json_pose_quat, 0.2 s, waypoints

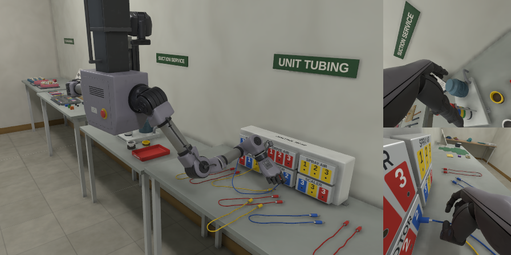R 509 -577 52, 42 -12 -90, -43 -90 -8, 9, tips 15 29 109, 22 63 109, 5 43 74, -11 40 66, -27 38 60. L 469 483 299, 9 34 -94, -98 -12 -14, 96, tips 15 12 123, 26 -105 124, 5 -106 125, -16 -106 122, -40 -102 103. Base. Camera -691 -1159 730, 68 66 -31, 70 -71 1
{"right": {"position": [0.509, -0.577, 0.052], "rotation": [0.009, 0.948, -0.225, 0.226], "gripper": 0.009, "thumb": [0.015, 0.029, 0.109], "index": [0.022, 0.063, 0.109], "middle": [0.005, 0.043, 0.074], "ring": [-0.011, 0.040, 0.066], "little": [-0.027, 0.038, 0.060]}, "left": {"position": [0.469, 0.483, 0.299], "rotation": [0.160, -0.745, 0.643, 0.077], "gripper": 0.096, "thumb": [0.015, 0.012, 0.123], "index": [0.026, -0.105, 0.124], "middle": [0.005, -0.106, 0.125], "ring": [-0.016, -0.106, 0.122], "little": [-0.040, -0.102, 0.103]}, "base": [0.000, 0.000, 0.000]}

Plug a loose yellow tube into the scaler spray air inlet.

{"right": {"thumb": [0.015, 0.030, 0.108], "index": [0.023, 0.064, 0.109], "middle": [0.005, 0.044, 0.074], "little": [-0.027, 0.038, 0.059]}, "left": {"rotation": [0.154, -0.744, 0.645, 0.075]}, "base": [-0.007, -0.036, 0.009]}
